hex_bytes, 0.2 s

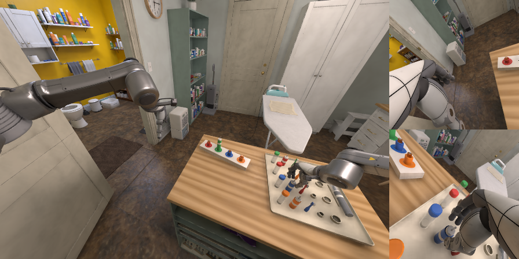R 496 579 386, 0 100 1, 14 -1 99, 35, tips 14 25 134, 26 77 136, 6 76 136, -11 43 71. L -143 324 485, 0 100 0, 8 0 -100, 104, tips 9 10 133, 25 -112 135, 6 -113 135, -11 -113 131. Base. Camera 662, 0 57 82, 100 0 0

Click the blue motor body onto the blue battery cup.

7FE7FF8F1800800800A998008008008008008008008008008008008008087FB802800800800000800800800800800800800800800800800800800800800
